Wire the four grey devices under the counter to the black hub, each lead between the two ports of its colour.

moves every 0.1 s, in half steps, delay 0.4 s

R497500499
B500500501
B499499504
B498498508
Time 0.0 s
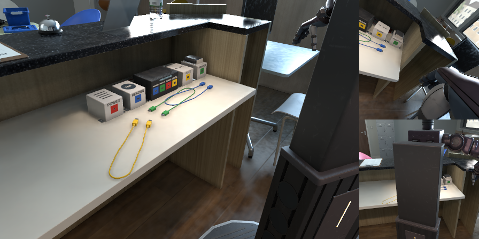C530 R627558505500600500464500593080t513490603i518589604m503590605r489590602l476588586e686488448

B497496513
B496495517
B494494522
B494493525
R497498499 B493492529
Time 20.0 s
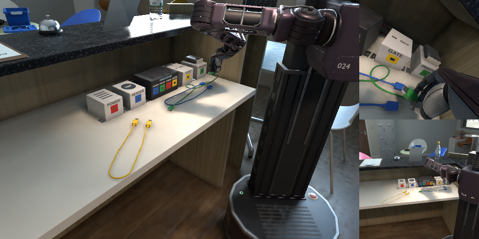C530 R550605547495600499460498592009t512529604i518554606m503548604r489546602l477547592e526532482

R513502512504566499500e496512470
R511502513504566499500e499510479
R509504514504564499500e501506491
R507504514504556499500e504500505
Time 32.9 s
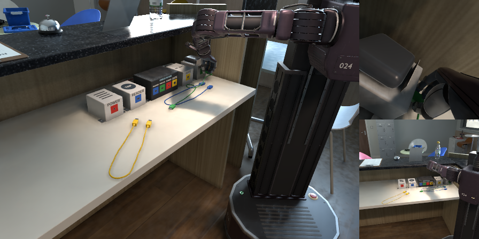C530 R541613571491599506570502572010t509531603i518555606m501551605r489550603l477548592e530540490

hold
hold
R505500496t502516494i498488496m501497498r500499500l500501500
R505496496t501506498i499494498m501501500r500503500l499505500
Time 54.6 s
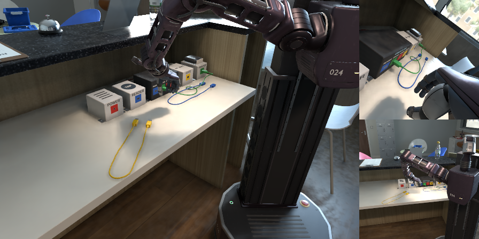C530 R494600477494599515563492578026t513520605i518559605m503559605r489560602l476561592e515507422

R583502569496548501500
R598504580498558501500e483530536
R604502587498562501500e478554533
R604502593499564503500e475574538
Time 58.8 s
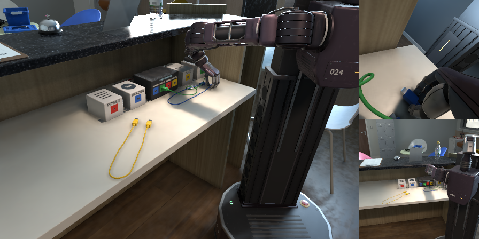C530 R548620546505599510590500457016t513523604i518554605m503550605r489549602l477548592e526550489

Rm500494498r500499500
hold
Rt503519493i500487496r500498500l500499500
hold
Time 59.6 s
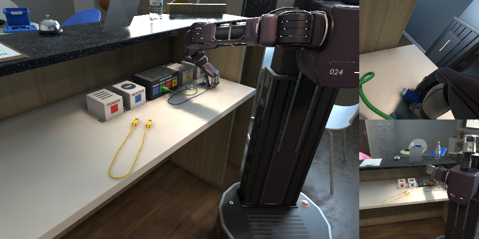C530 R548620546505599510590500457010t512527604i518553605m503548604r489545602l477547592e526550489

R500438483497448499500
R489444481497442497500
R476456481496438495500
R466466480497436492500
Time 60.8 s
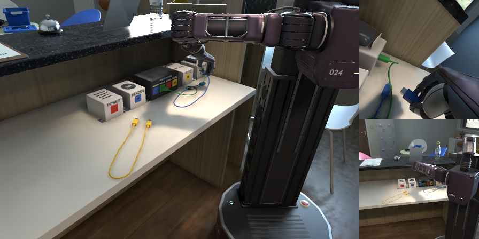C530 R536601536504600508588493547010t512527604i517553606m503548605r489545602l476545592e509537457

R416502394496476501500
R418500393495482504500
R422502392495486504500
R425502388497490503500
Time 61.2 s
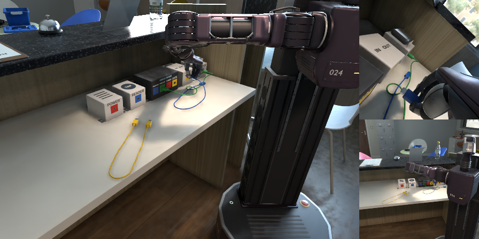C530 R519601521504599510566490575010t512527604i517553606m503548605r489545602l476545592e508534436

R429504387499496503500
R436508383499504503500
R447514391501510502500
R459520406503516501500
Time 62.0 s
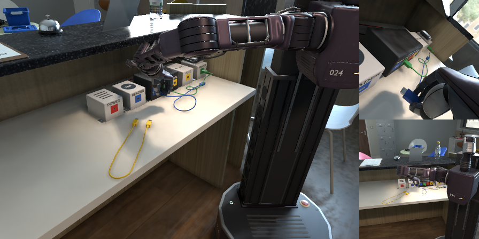C530 R488603478500600508555493583010t512527604i517553606m503548605r489545602l476545592e516533407

hold
hold
hold
hold
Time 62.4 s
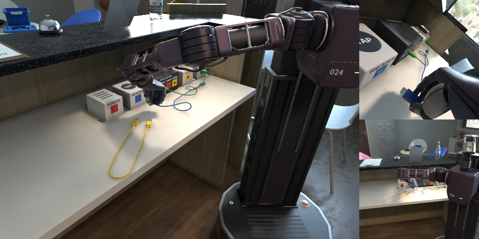C530 R482608471500600510561492579010t512527604i517553606m503548605r489545602l476545592e516538408

hold
hold
hold
hold
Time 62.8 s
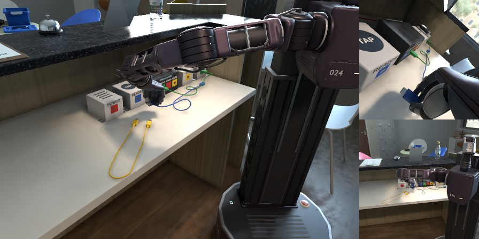C530 R481609471500600509561493579010t512527604i517553606m503548605r489545602l476545592e516539408

hold
hold
hold
hold
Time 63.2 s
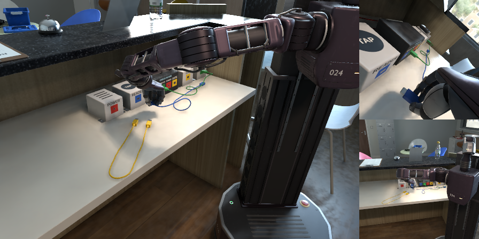C530 R481609471500600509561493579010t512527604i517553606m503548605r489545602l476545592e516539408

R490506520501502504500
R478514539503502508500
R468514547503500508500
R466510543502500506500
R473502531
R479498520
R487498511
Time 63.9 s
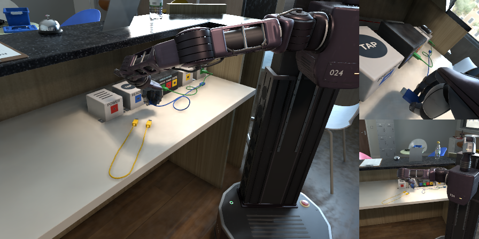C530 R479611476497599511562493578010t512527604i517553606m503548605r489545602l476545592e514540412

R492498507
R493498505
hold
hold
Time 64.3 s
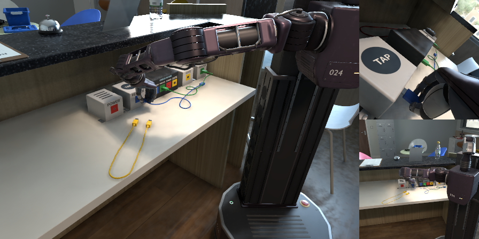C530 R473612482496599511562494578010t512527604i517553606m503548605r489545602l476545592e511542421

R499498503
hold
R502498499
R507500495
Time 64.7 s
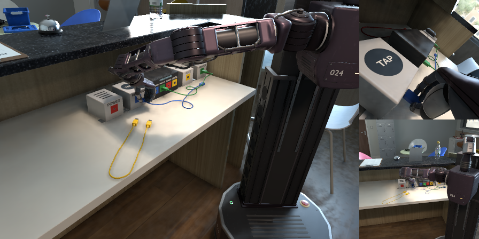C530 R472612483496599511562494578010t511527604i517553606m503548605r489545602l476545592e511542423

R512500492
R516498490
R514496491
R509496495
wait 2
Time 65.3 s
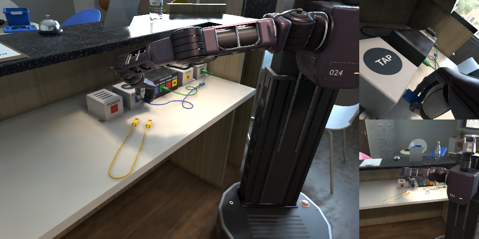C530 R473612482496599511562494578010t512527604i517553606m503548605r489545602l476545592e511542421

R503502501
R501502502
R499502504
R498500505
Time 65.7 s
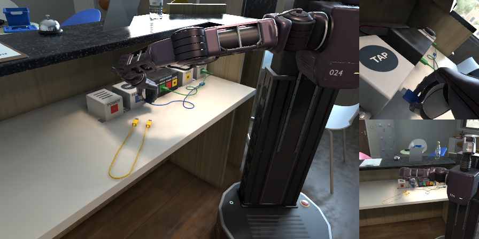C530 R474612481496599511562494578010t512527604i517553606m503548605r489545602l476545592e512541419

R496498506
R494496506
R494498506
R494498506
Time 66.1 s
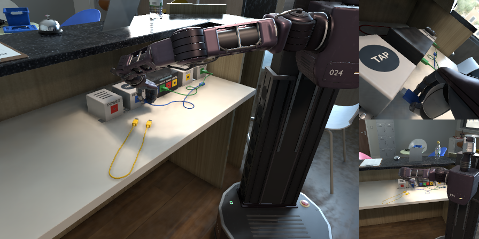C530 R474612482496599511562494578010t512527604i517553606m503548605r489545602l476545592e511542420

R494498506
hold
hold
R502498499
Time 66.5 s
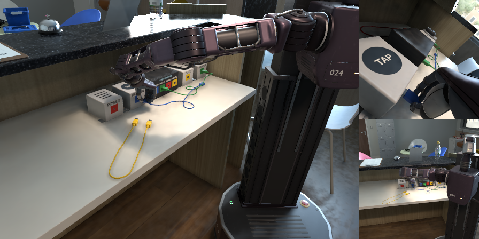C530 R473612483496599511562494578010t512527604i517553606m503548605r489545602l476545592e511542422

R507498495
R510498492
R514498491t503517494i500487496
hold
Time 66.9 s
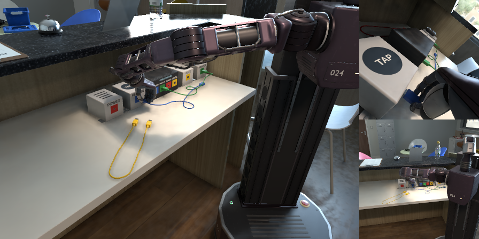C530 R473612483496599511562494578010t511527604i517553606m503548605r489545602l476545592e511542423

hold
R504498499l500499500
hold
Rt503518494i499486496
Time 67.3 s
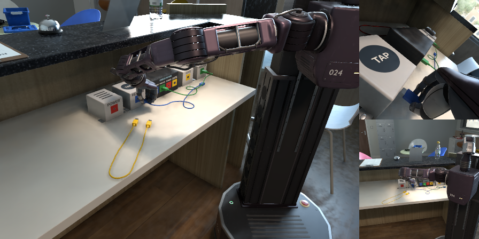C530 R474612482496599511562494578010t512527604i518553606m503548605r489545602l476545592e511542420

Rt503519493i499486495m501495498
R500496500t503520493r501498500
R498494501i499485495m500494498
R495494504m500494498
R495498504
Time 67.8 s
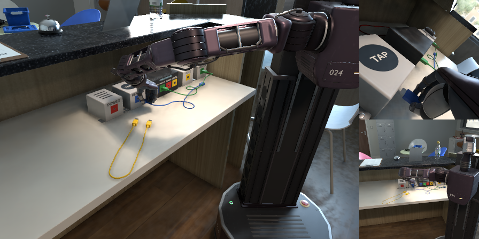C530 R475612481496599511562494578010t512527604i518552606m503547605r489545602l476544592e512542419

R496498506t503522492r500497499l501499500
R496498506
R494498506
R493498505
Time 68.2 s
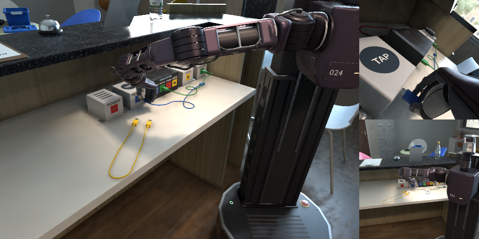C530 R474611482496599511562494578010t512527604i519552606m503547605r489545603l476544592e511541420

hold
R497498503
Ri498484494m501493497
hold
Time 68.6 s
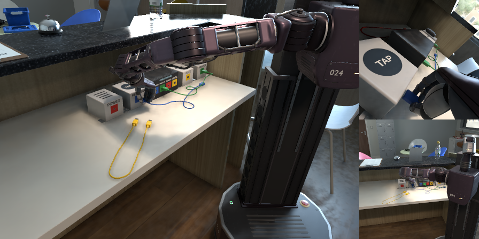C530 R473612483496599511562494578010t511527604i519552606m503547605r489545603l477543592e511542423

hold
R491498505
R486498509
R485498512
R481498513
R483500512
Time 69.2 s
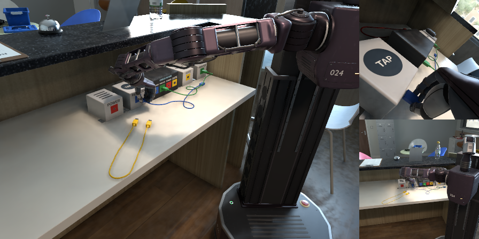C530 R472612483496599511562494578010t511527604i517552606m503547605r489545603l477543592e511542423

R479498514
R474500517
R471500521
hold
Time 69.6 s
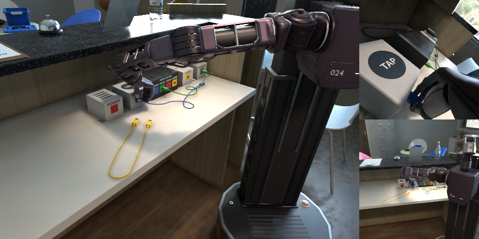C530 R471612484497599511562494578010t511528604i517553606m503548606r489544603l477543592e510542427

R477500519
R487500511
R499500503
R508500497
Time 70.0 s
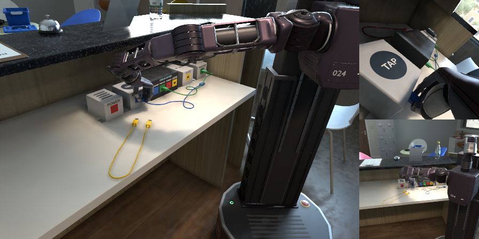C530 R470611484498599510563494577010t510529604i516554607m502549606r489545604l477543592e509542430

R511500496
R509498497
hold
hold
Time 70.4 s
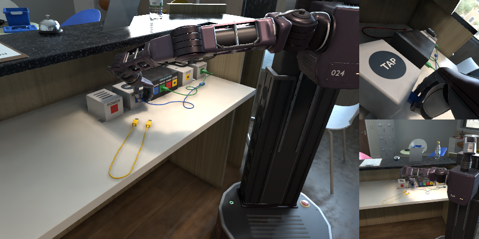C530 R471612484497599511563494578010t511528604i517553606m503548606r489544603l477543592e510542427

R503498501
R503496501t502515495i500489496m500498498r500502500l499504500
R509482495t501503498i500499498m500506499r500510500l499509500
R519466487t500494500i500505499m500510500r500513499l499515500
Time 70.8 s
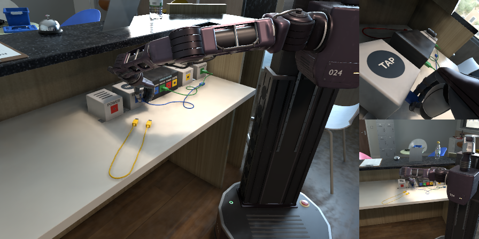C530 R471612483496599511562494578010t512527604i517552606m504547605r489544603l477543592e510542423

R535452473t500493500i500506499m500511500r501510499l500512500
R546448463t500492501r500508500l501509500
R556458455t500496500m500503500r500504500
R558474454
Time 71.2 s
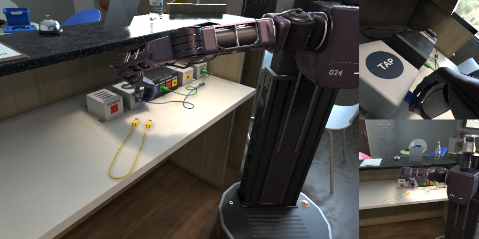C530 R472610483496599511562494578012t513527604i518553606m504550604r489549603l476549592e511541423

R550486461
R535494473
R521498486
hold
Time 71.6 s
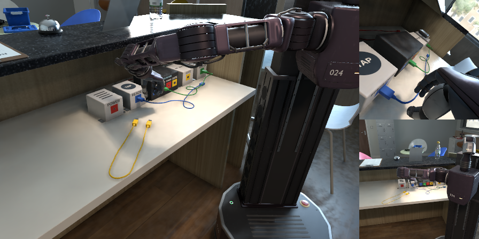C530 R481601475495599511562494578026t513520604i518559605m504559605r489559602l477561592e515537409

hold
hold
B498502500
R502498499 B491508500
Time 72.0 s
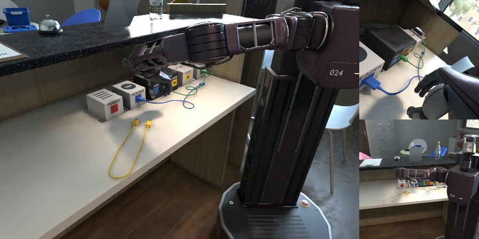C530 R487600471495599511562494578027t513520604i518559605m504559605r489559602l477561592e519534401

B481516500
B471524500
B462532499
B456537499
B454539500
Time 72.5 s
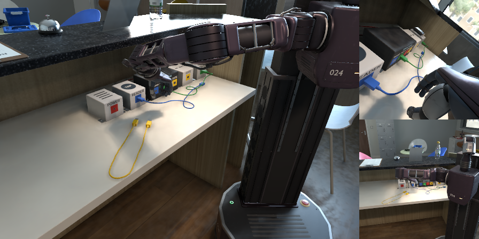C530 R488600471496599512562493578027t513520604i518559605m504559605r489559602l477561592e521534402

B452540500
B454539500
B456537499
B462532499
